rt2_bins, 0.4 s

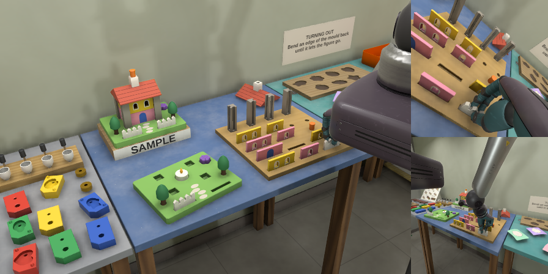R 319 -199 27, 0 0 -100, 97 -25 0, 3, tips 15 37 125, 25 55 126, 6 56 125, -10 40 64, -21 39 58. Base. Camera -181 748 671, 64 -56 -52, -67 -74 -4

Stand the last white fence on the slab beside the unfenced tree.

0 128 129 144 128 128 128 255 128 127 128 127 127 128 128 128 128 128 128 126 128 128 127 128 128 128
